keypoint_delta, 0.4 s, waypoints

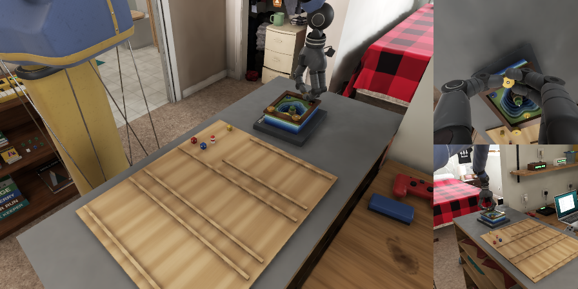R 300 499 885, 0 100 1, 34 1 -94, 8, tips 0 -15 158, 15 8 160, -15 22 160. Camera 1438, -2 63 78, 100 4 0

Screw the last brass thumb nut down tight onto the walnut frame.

R501501499520499490479499509t500507497i500495498m500490497
